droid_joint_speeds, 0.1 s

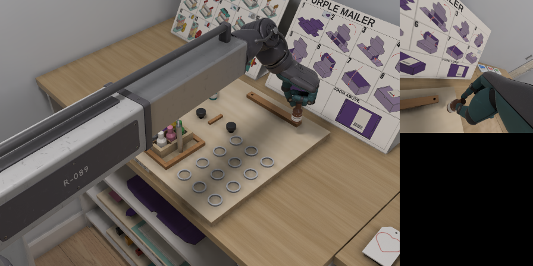R joints -26 85 269 -32 -65 62, 825 293 135, 0 -1 -100, 89 -45 0, 0, tips 22 35 122, 21 62 122, 5 29 74, -9 31 82, -18 33 72. Torso joints 696. Base. Camera 232 -449 868, 30 68 -67, 91 -42 -3

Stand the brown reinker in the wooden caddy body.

[-0.24, 0.05, -0.142, -0.05, -0.11, 0.13, 1.00, 0.000, 0.000, 0.000, 0.000, 0.000, 0.000, 0.000, 0.000, 0.000, 0.000, 0.000, 0.000, 0.000, 0.000, 0.000, 0.000, 0.000, 0.000, 0.00]
